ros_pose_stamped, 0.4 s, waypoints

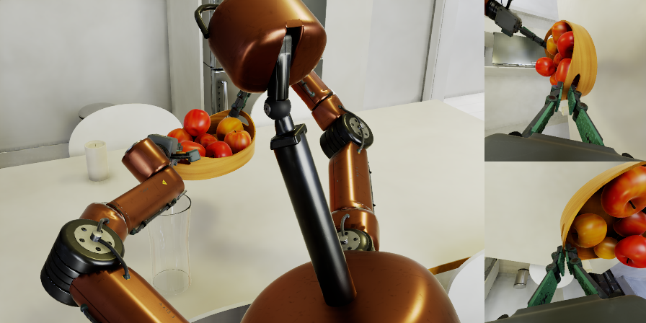R 630 -745 1010, 44 2 -90, 3 100 4, 5. L 662 -426 1003, 23 -91 -36, 7 38 -92, 14. Camera 4 773 1618, 34 -84 -43, -93 -37 0
right_pose: {position: {x: 0.6302, y: -0.7451, z: 1.0096}, orientation: {x: 0.020, y: 0.974, z: 0.014, w: 0.226}}
right_gripper: {position: 0.0045}
left_pose: {position: {x: 0.6620, y: -0.4256, z: 1.0033}, orientation: {x: -0.035, y: 0.823, z: -0.556, w: 0.116}}
left_gripper: {position: 0.0138}

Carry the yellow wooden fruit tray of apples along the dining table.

right_pose: {position: {x: 0.7343, y: -0.6787, z: 1.0007}, orientation: {x: 0.039, y: 0.972, z: 0.011, w: 0.232}}
right_gripper: {position: 0.0004}
left_pose: {position: {x: 0.7817, y: -0.3628, z: 0.9988}, orientation: {x: -0.020, y: 0.821, z: -0.561, w: 0.107}}
left_gripper: {position: 0.0003}
